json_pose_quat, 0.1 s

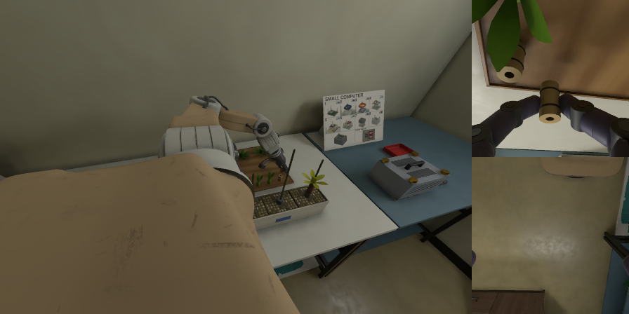R 366 -181 307, 0 0 -100, 0 100 0, 126, tips 0 -74 146, 0 74 147. L 385 601 49, 48 14 -87, -29 96 0, 11, tips 0 14 146, 0 -14 146. Base. Head 77 40. Camera 39 85 616, 17 74 -65, 97 -23 0
{"right": {"position": [0.366, -0.181, 0.307], "rotation": [0.001, 0.000, -1.000, 0.001], "gripper": 0.126, "thumb": [0.000, -0.074, 0.146], "index": [0.000, 0.074, 0.147]}, "left": {"position": [0.385, 0.601, 0.049], "rotation": [0.255, -0.140, 0.956, 0.037], "gripper": 0.011, "thumb": [0.000, 0.014, 0.146], "index": [0.000, -0.014, 0.146]}, "base": [0.000, 0.000, 0.000], "head": [1.342, 0.706]}

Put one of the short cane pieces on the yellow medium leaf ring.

{"right": {"position": [0.367, -0.181, 0.307]}, "left": {"position": [0.385, 0.601, 0.068], "rotation": [0.254, -0.140, 0.956, 0.037], "gripper": 0.000, "thumb": [0.000, 0.000, 0.140], "index": [0.000, 0.007, 0.136]}, "head": [1.340, 0.706]}
